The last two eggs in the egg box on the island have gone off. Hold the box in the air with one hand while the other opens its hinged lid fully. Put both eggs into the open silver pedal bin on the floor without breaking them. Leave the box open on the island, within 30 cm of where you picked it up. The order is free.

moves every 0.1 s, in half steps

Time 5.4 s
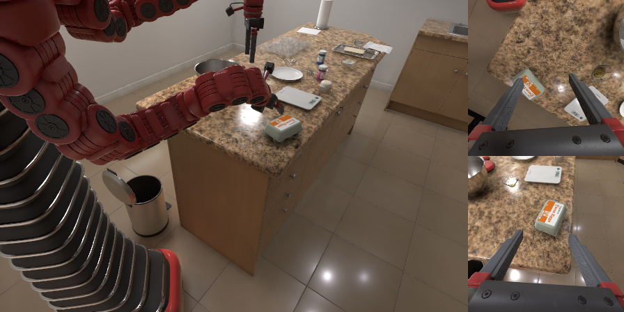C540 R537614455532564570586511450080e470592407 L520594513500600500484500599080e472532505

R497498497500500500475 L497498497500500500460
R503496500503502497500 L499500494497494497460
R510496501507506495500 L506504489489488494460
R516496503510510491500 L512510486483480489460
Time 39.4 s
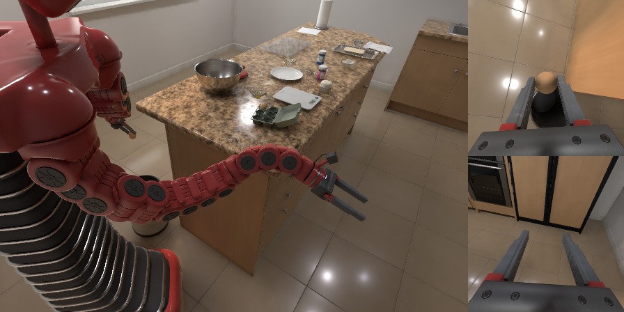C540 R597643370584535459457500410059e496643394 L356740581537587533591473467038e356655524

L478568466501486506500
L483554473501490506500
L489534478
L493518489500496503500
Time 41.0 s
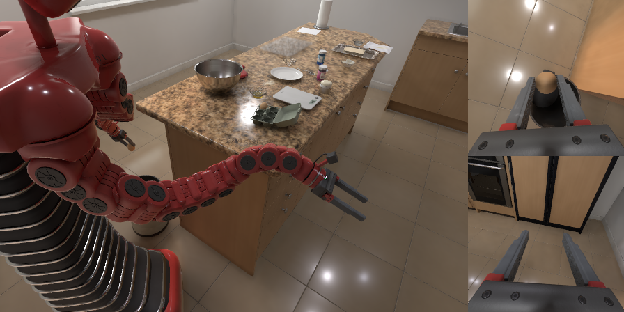C540 R597643370584535459457500410059e496643394 L355754573529589534595477479038e360662519

L520536441481478510500
L524542431477474512500
L530548421474470512500
L532552412471468513500
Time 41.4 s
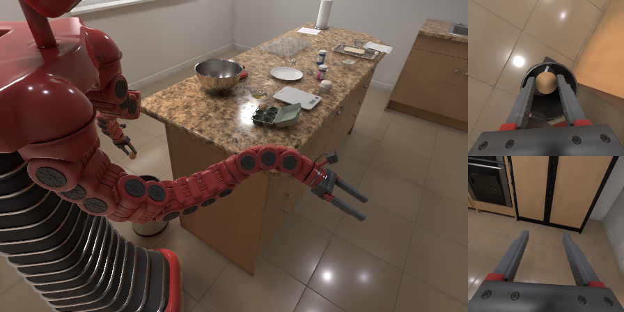C540 R597643370584535459457500410059e496643394 L359762561518595526598482498038e368658523

L533554410470468514500
L533554408470468514500
L530552413470470514500
L528546419474472512500
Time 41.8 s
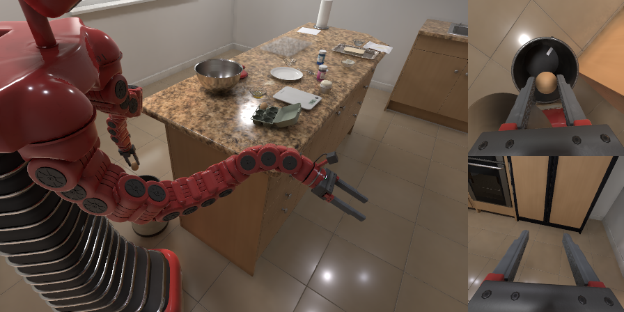C540 R597643370584535459457500410059e496643394 L364772546507599511598491519038e375658525

L525540430477474512500
L521534437481478510500
L517528449482482509500
L515522457486484507500
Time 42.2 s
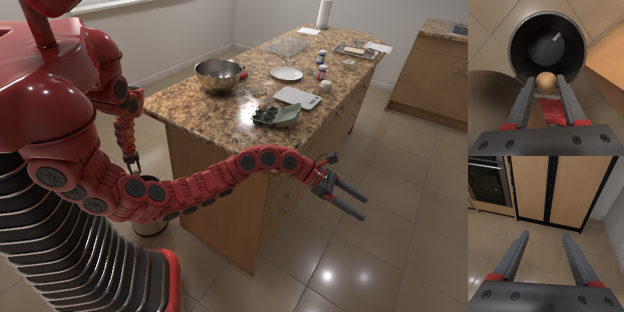C540 R597643370584535459457500410059e496643394 L367777537501600502595499530038e381662525

L510514472
hold
hold
hold
hold
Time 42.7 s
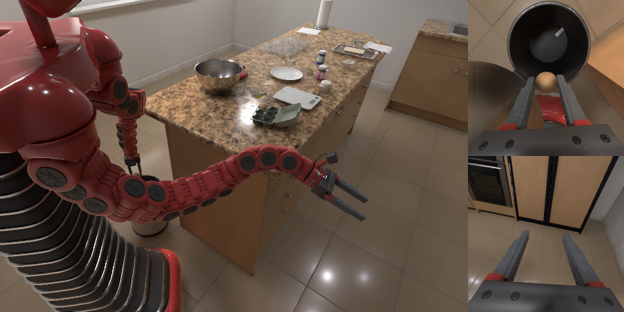C540 R597643370584535459457500410059e496643394 L369779534499600498594502534038e384664525

R498500499
R498504499 L498502499
R497510497e500514500 L498510499e504514498
R497518497e500522500 L498520499e503524500
R500528497e500532500 L498528499500500500500e502532501
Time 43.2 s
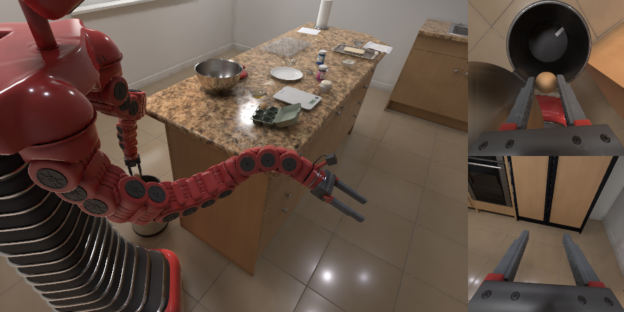C540 R597645370584535459457500410059e496645394 L369781534499600498594501534038e384666525

R500536497e500538500 L500534500e502538501
R500542497e498544499 L498542499e504546498
R497552497e497550500 L498552499e504556498
R497558497e497558500 L498558499e503562497
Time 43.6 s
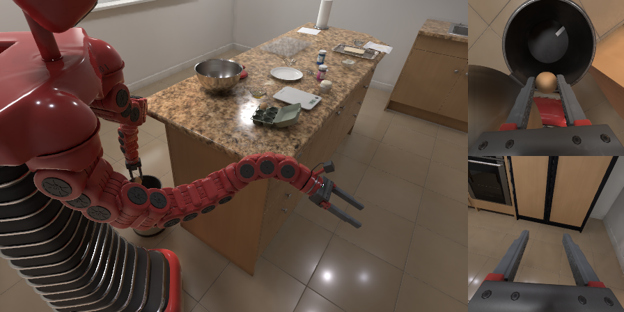C540 R597652370584535459457500410059e496652394 L369789534499600498594502534038e385674524

R498558499e497558500 L499556502e501560498
R498550499e500554500 L499552502e503554500
R498552499e498554499 L499552502e503556500
R500552497e500554500 L500552500e502554501
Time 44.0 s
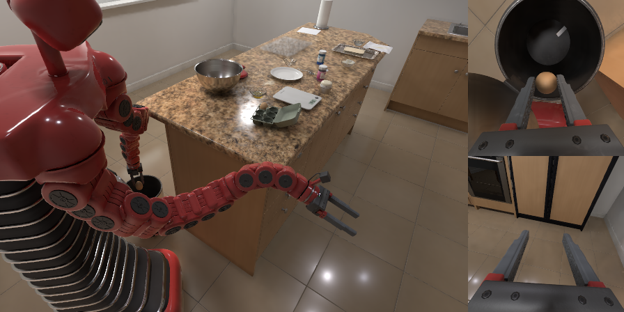C540 R597662370584535459457500410059e495661394 L368798534499600498594502534038e385684524

R500552497e500554500 L501552498e502554501
R500548497e500552500 L501548498e500550503
R498548499e497552500 L498550499e500552500
R497548497e497550500 L498548499e502550501
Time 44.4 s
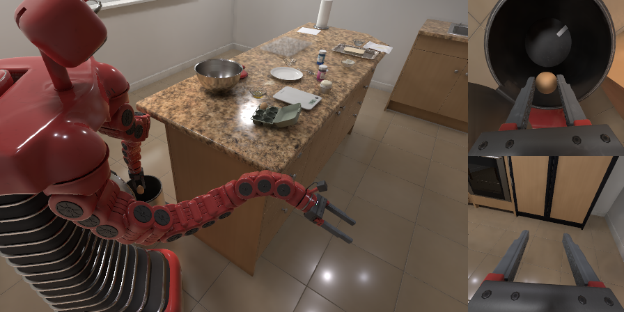C540 R597670370584535459457500410059e496670394 L369807534499600498594502534038e385692524

R498552499e499554502 L498550499e502554501
R500554497e498556499 L500552500e502554501
R500552497e500556500 L500552500e502554501
R498550499e500552500 L500550500e502552501
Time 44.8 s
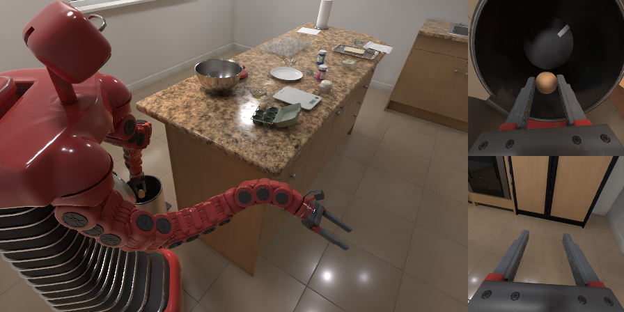C540 R597679370584535459457500410059e496679394 L369815534499600498594502534038e385702524

R498552499e497554500 L498552499e500554500
R497552497e497554500 L498552499e500554500
R498552496e500554500 L498552499e500554500
R500548497e500552500 L500550500e502552501
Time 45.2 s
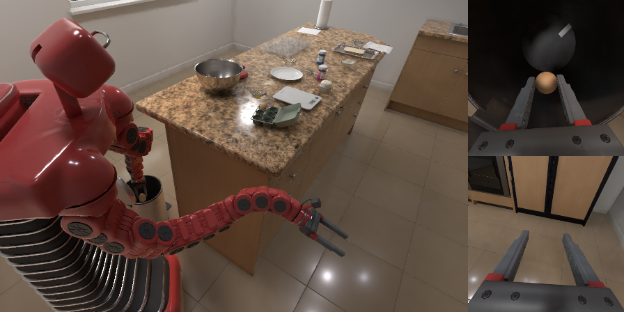C540 R597689370584535459457500410059e495688394 L369825534499600498594502534038e385711524

R498548499e500552500 L500548500e502552501
R498550499e499552502 L500548500e502552501
R498550499e497552500 L500548500e500552500
R498546499e498548499 L500546500e501548498
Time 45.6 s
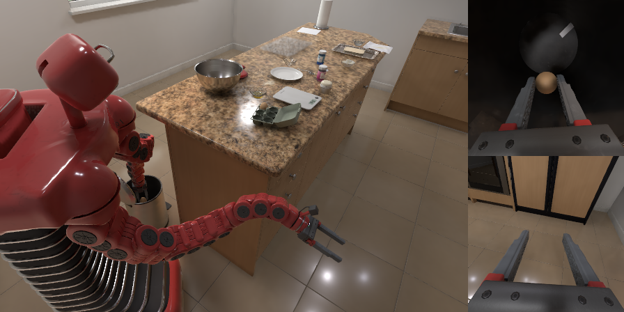C540 R597697370584535459457500410059e496697394 L369834534499600498594502534038e385719524

R498542499e500544500 L498542499e502544501
R500546497e500548500 L498546499e500548503
R500550497e500554500 L498550499e500552503
R500556497e500558500 L500556500e502558501
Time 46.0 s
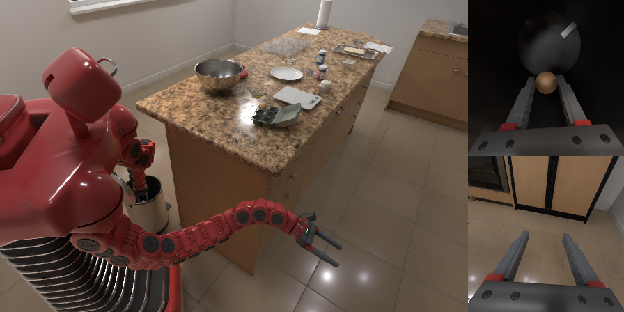C540 R597705370584535459457500410059e496705394 L368842534499600498594502535038e385727524

R498560499e497562500 L500558500e501562498
R498552499e497554500 L500552500e503554500
R498550499e499554502 L500550500e502552501
R498550499e500554500 L500552500e502554501
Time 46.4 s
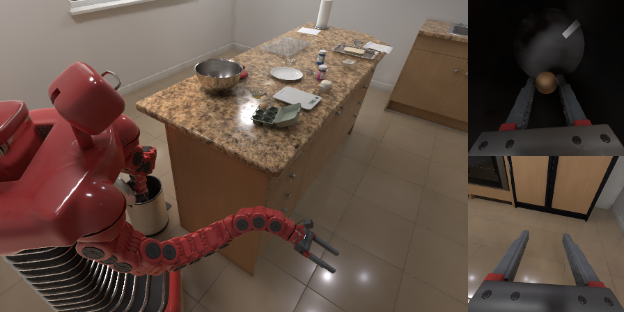C540 R597714370584535459457500410059e496715394 L368850534499600498594502534038e385737524

R498556499e498558499 L500556500e500558500
R498556499e498558499 L500556500e500558500
R500556497e498558499 L500554497e500556500
R500552497e500556500 L498552499e500554500
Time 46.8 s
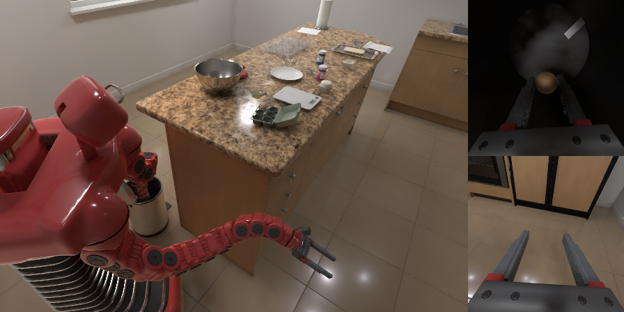C540 R597724370584535459457500410059e495724394 L369861534499600498594502534038e385746524

R498550499e500554500 L498550499e502552501
R498552499e499556502 L500552500e502554501
R498554499e498556499 L500554500e502556501
R500552497e500556500 L500552500e500554503
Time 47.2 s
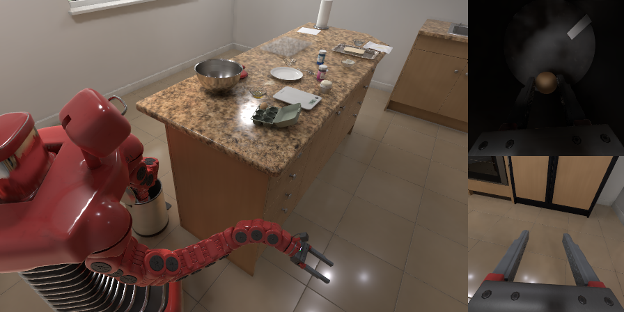C540 R597734370584535459457500410059e496733394 L369870534499600498594502534038e385756524

R498546499e500552500 L500546500e498546506
R498538499e502546501 L500538500e496538507
R498530499e500536500 L500530500e499530504
R500522497 L501522498e503524500
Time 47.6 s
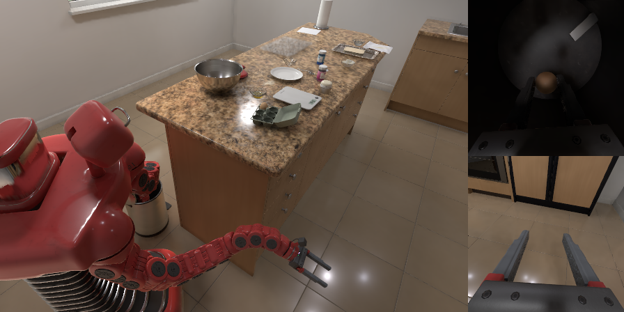C540 R597741370585535459457500410059e496741394 L368877534499600498594502534038e384762525

R500514497 Le503518500
hold
L498502499
L498500499
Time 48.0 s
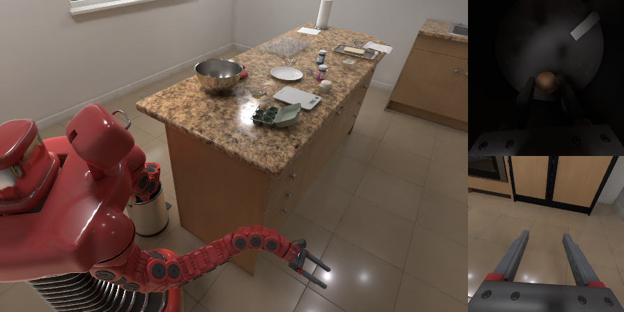C540 R597743370584535459457500410059e496743394 L369879534499600498594502534038e385764525

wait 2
R498498499
hold
R498500499 L500500500
hold
R498502499 L500502500
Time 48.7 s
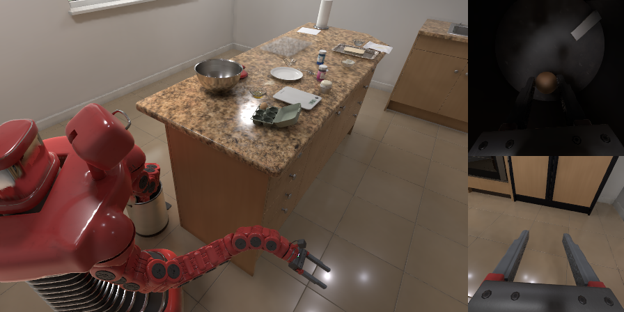C540 R597743370584535459457500410059e496743394 L369879534499600498594502534038e385765525

R498502499e500508500 L500502500e499504502
R498504499 L500504500e497506503
R498504499 L500504500
R498506499e500508500 L500506500e502508501
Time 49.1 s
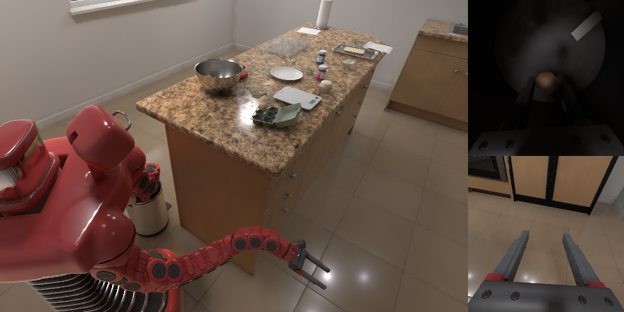C540 R597744370584535459457500410059e496744394 L369880534499600498594502534038e384765525

R498506499 L498506499e501508498
R500508497 L500508500e504514498
R500506497 L500506500e500508500
R498510499 L501508498e503512500
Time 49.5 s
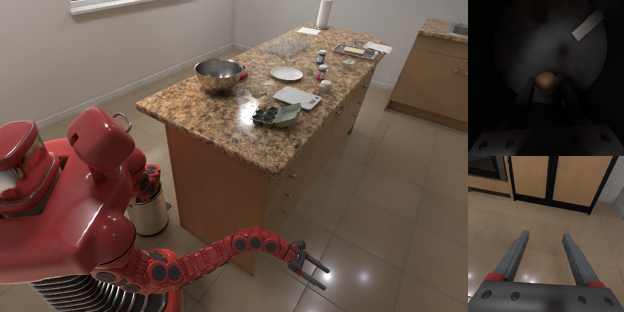C540 R597745370584535459457500410059e496745394 L369882534499600498594502534038e385767525

R498510499 L500510500e500512500
R500510500 L500510500e499512502
R500510500 L500510500e499512502
R498510499 L500510500e499512502
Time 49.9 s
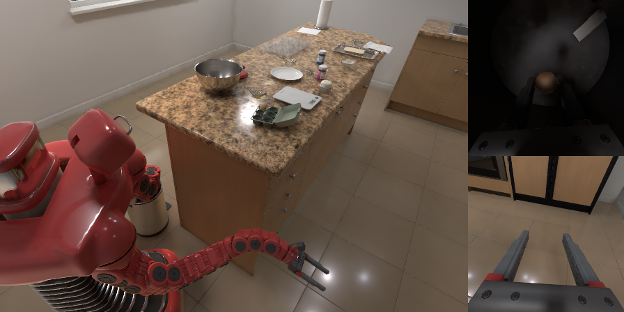C540 R597747370584535459457500410059e496747394 L369884534499600498594502534038e384769525

R498512499 L498512499e501514498
R498512499 L498512499e501516498
R498512499 L500512500e504518498
R500510497 L500510500e503516500
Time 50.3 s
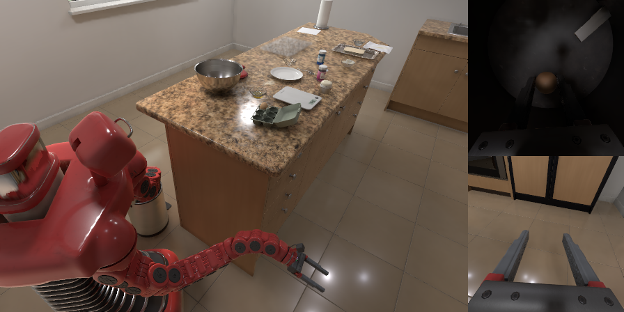C540 R597750370584535459457500410059e496749394 L369886534499600498594501534038e384771525

R498512499 L500510500e503516500
R498496499e500498500 L500498500e500500500
hold
hold
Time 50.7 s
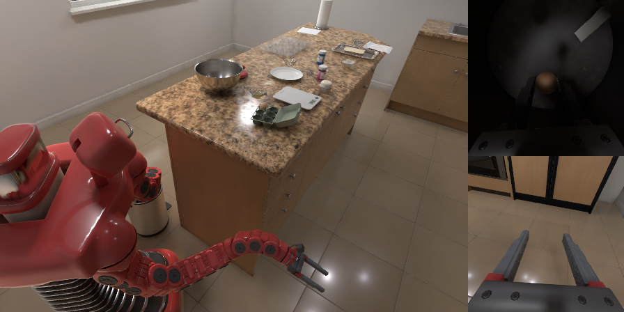C540 R597750370584535459457500410059e496750394 L369886534499600498594502534038e385772525

hold
hold
L500498500500500500514
hold
hold
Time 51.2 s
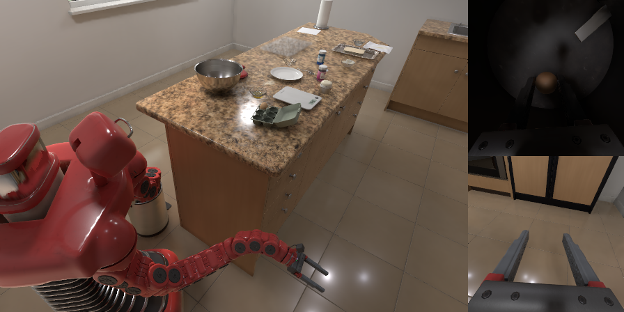C540 R597750370584535459457500410059e496750394 L369886534499600498594502534039e385772525

hold
hold
hold
hold
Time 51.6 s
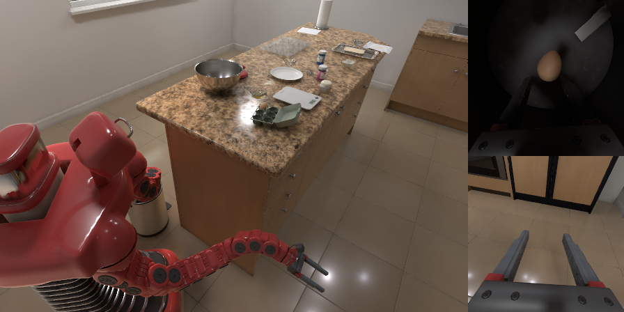C540 R597750370584535459457500410059e496750394 L369886534499600498594502534052e385772525

hold
hold
hold
hold
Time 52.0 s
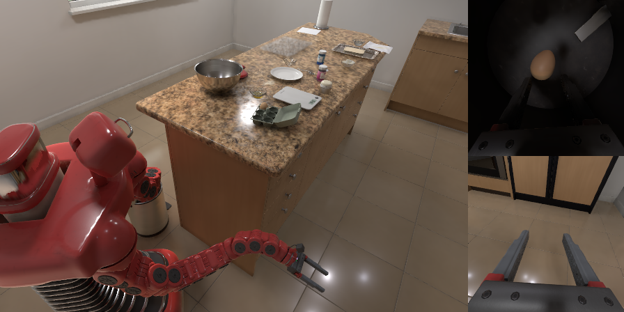C540 R597750370584535459457500410059e496750394 L369886534499600498594502534052e385772525

R498496499 L500496500
R498492499 L500490500
R498484499e501486498 L500484500e500486500
R500476497e501476498 L500476500e501478498
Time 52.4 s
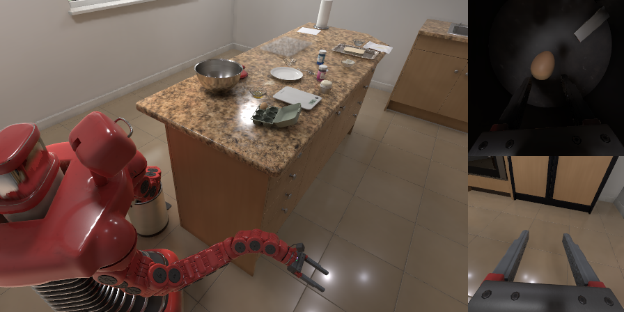C540 R597748370584535459457500410059e496749394 L369885534499600498594502534052e385770525

R498466499e501468498 L500468500e501472496
R498460499e501462498 L498460499e500462497
R500452500e502454501 L500452500e501454498
R500444497e503446500 L500444500e500446500
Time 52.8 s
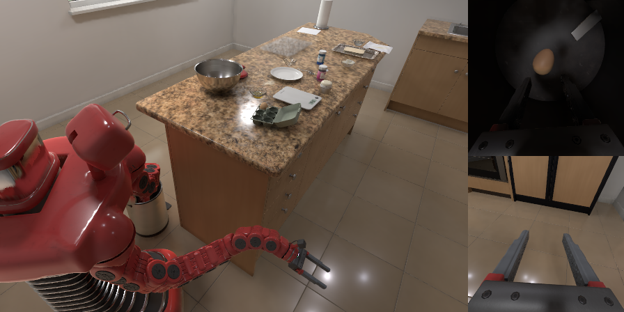C540 R597742370584535459457500410059e496743394 L369878534499600498594502534052e384765525

R498434499e503440500 L500436500e502438501
R498432499e503438500 L500432500e499434504
R498434499e503440500 L500434500e500436503
R498438499e503440500 L501436498e499438502
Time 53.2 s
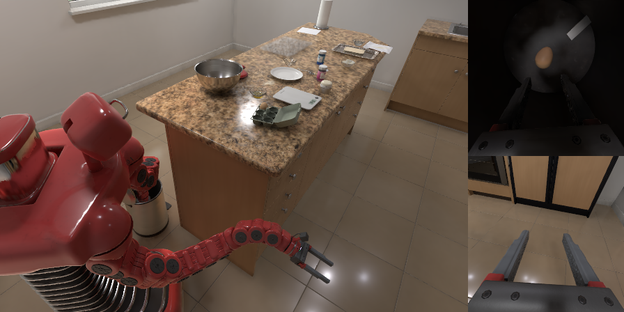C540 R597731370584535459457500410059e496733394 L368868534499600498594502534052e384754525

R498440499e500442500 L500438497e500440500
R498442499e501442498 L501440498e501442498
R498438499e501440498 L500438500e501442498
R498438499e501440498 L500438500e501442498
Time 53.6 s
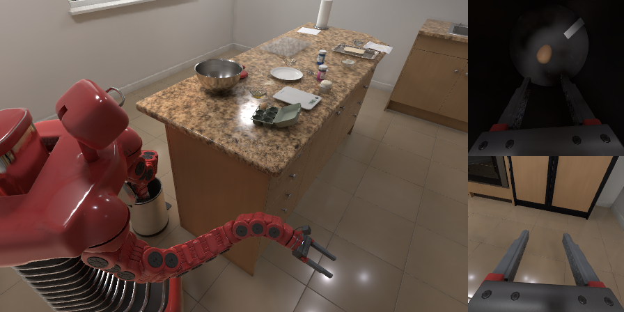C540 R597721370584535459457500410059e496723394 L369858534499600498594502534052e384744525

R500438497e501440498 L498438499e500442500
R500440497e501442498 L498440499e500442500
R498442499e501446498 L501442498e500444500
R498440499e502444501 L501442498e500444500
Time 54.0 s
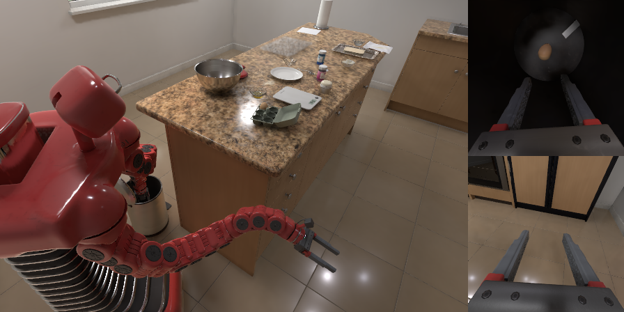C540 R597713370584535459457500410059e496713394 L368849534499600498594502534052e384734525

R498438499e502442501 L500440500e500442500
R498440499e500442500 L500440500e501444498
R498440499e500442500 L500440500e501442498
R498440499e500440500 L500438500e501442498
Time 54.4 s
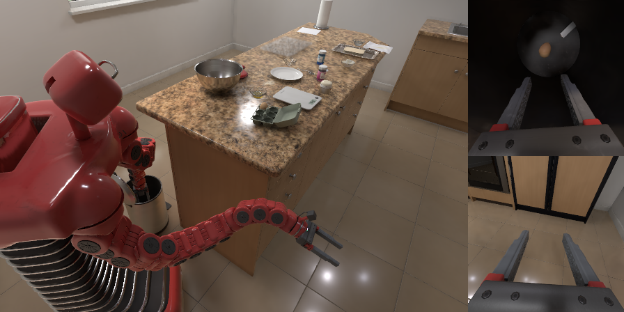C540 R597702370584535459457500410059e496704394 L369838534499600498594502534052e384724525

R498438499e501440498 L498436499e500440500
R500440497e501442498 L498440499e501442498
R498440496e501442498 L498440499e501442498
R498438499e501442498 L501440498e501442498
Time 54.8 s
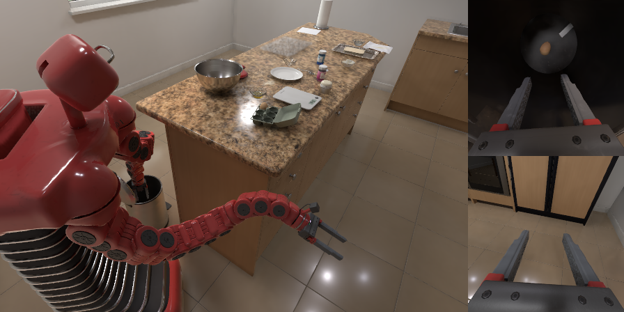C540 R597692370584535459457500410059e496694394 L368828534499600498594502534052e384715525

R498438499e500440500 L500438500e502440501
R498440499e500444500 L500440500e502444501
R500442497e501444498 L498442499e500444500
R498442499e501444498 L500442497e501444498
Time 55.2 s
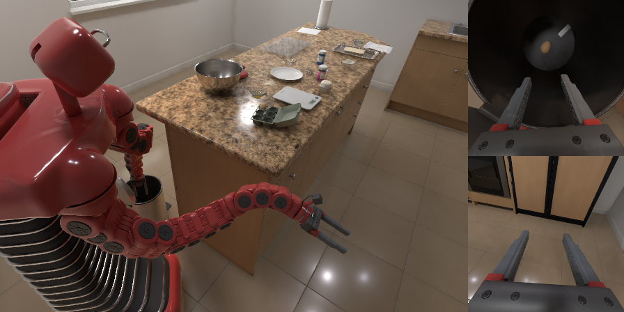C540 R597682370584535459457500410059e496684394 L369819534499600498594502534052e384705525

R498444499e500446500 L500444497e501448498
R497442497e500444500 L500442500e501444498
R497440497e500442500 L500440500e500442500
R498438499e501440498 L500438500e500440500
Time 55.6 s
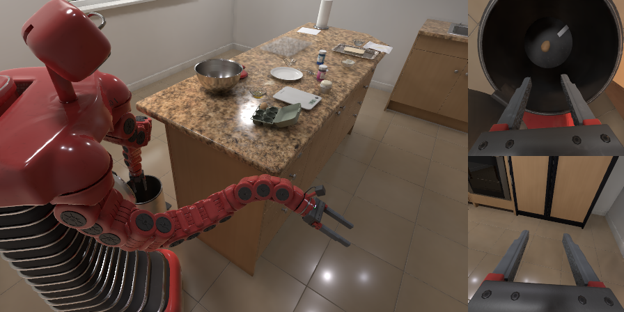C540 R597673370584535459457500410059e496675394 L369809534499600498594502534052e384696525

R500440497e501442498 L498440499e501442498
R500440497e501442498 L498440499e501442498
R498438499e501440498 L498438499e501440498
R498440499e500442500 L500440500e503442500
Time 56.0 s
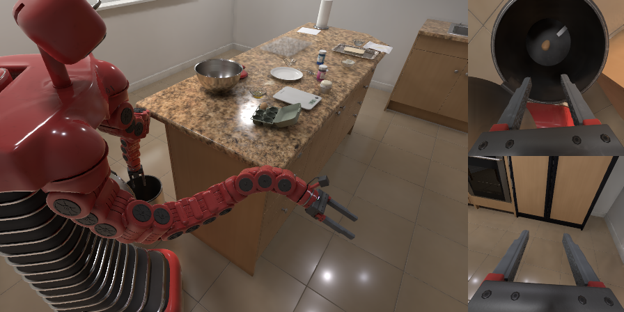C540 R597663370584535459457500410059e496665394 L369800534499600498594502534052e384686525

R497440497e501442498 L500440500e503444500
R498444496e501446498 L501444498e501446498
R498448496e501448498 L500448497e503452497
R498454499e498454499 L498456499e502460494
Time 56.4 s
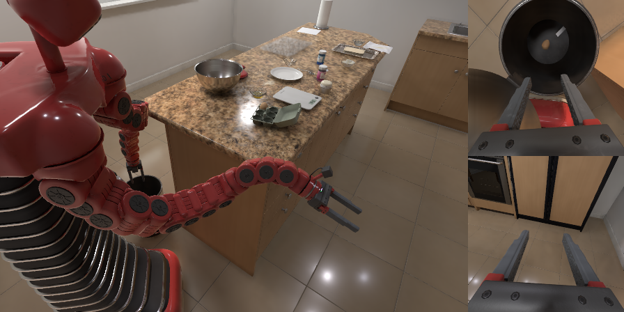C540 R597654370584535459457500410059e496656394 L369791534499600498594502534052e384677525

R498462499e500462500 L498464499e504468495
R498472499e500472500 L498472499e500476500
R500480497 L498480499e499480502
Le503490500
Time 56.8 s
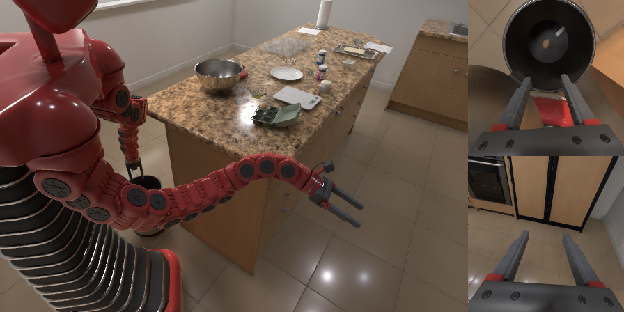C540 R597650370584535459457500410059e496650394 L369787534499600498594502534052e385672525

hold
hold
hold
hold
L491482514503502490500
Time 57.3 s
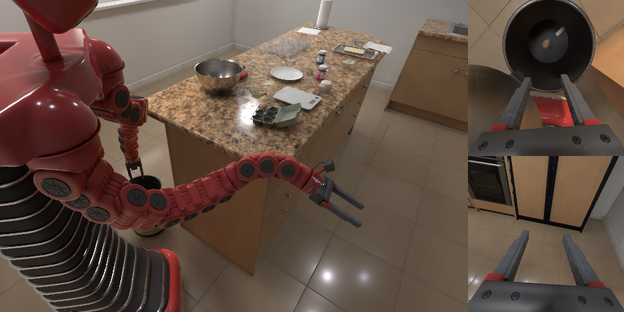C540 R597650370584535459457500410059e496650394 L369787534499600498594502534052e385672524

L484466528505504481500
L477446549510506472500
L476430563513510466500
L474414578518514463500
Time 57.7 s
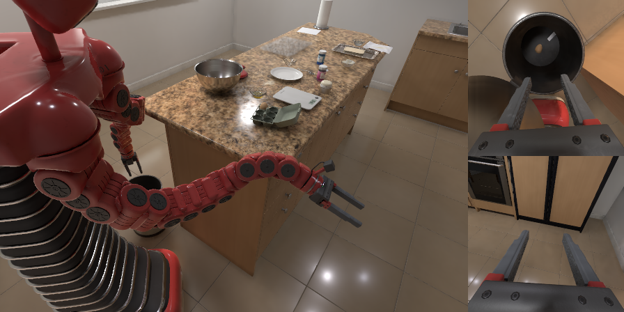C540 R597650370584535459457500410059e496650394 L366780541512599502594488531052e376668525

L471402588519518464500
L477392593523520467500
L480388593523522472500
L485384589524524478500
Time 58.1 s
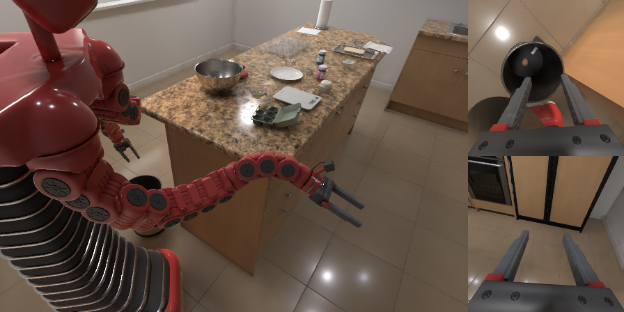C540 R597650370584535459457500410059e496650394 L362763556530595511593468519052e365662524

L490382588521526481500
L495380587520526485500
L501380584520526488500
L506380580519526493500
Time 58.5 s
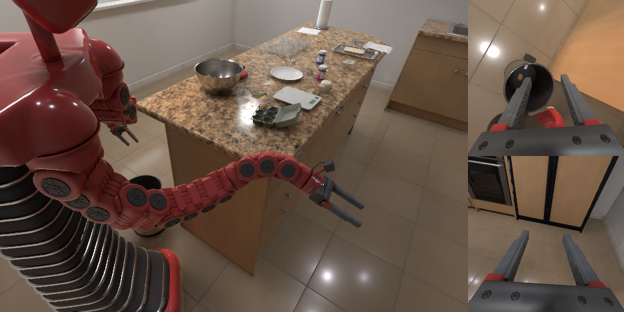C540 R597650370584535459457500410059e496650394 L361744571540590517591459501052e359656526

L509376580518524494500e480450527
L517376577517524496500e487446531
L517376577517524498500e493436533
L526378571517524501500e505434538
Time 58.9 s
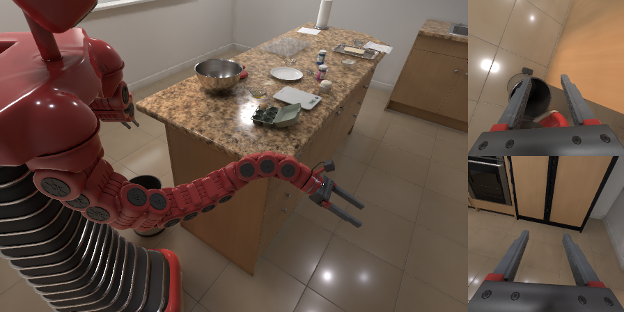C540 R597650370584535459457500410059e496650394 L363724584545587520589458484052e357647531

L528378570517522504500e512430539
L536374569516522506500e518428541
R497498497 L540376565516522506500e521428538
L544378560515522507500e525428536
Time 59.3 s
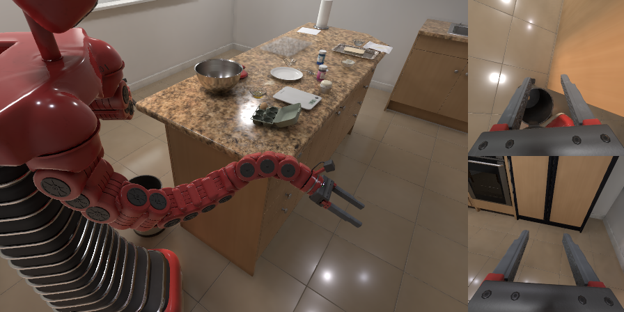C540 R597650370584535459457500410059e496650394 L368704596545587522587463469052e360635538

L547378560518520507500
L552376556518520507500
L559378551518520507500
L561378548519520508500e539434522
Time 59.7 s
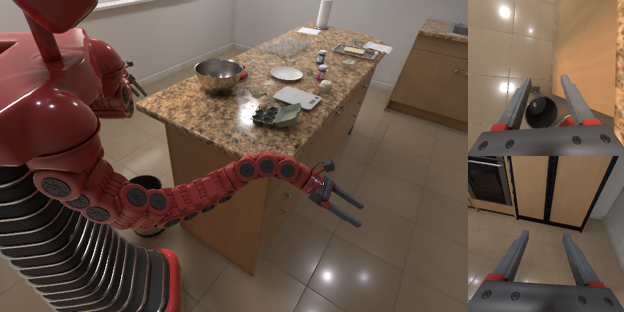C540 R597650370584535459457500410059e496650394 L377684606543586525584471455052e365623543

L565378544519520508500e542440522
L570382540521520509500
L577384536519520508500
L582384529520518507500
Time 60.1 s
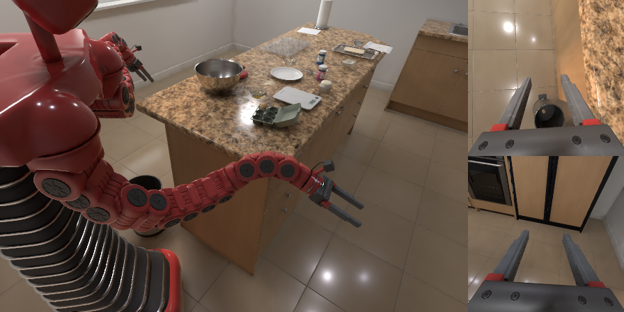C540 R597650370584535459457500410059e496650394 L387667613542586529581480444052e373613546

L586386525520520507500
L593392520520520507500
L598396514519520505500e552456509
L604398509520522504500
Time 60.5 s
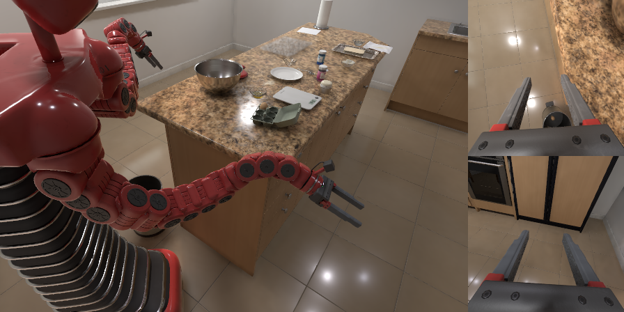C540 R597650370584535459457500410059e496650394 L404647617542584535574491433052e382604547

L607400503520522504500
L613406495519524503500
L615414489519522503500
L619420482517524501500
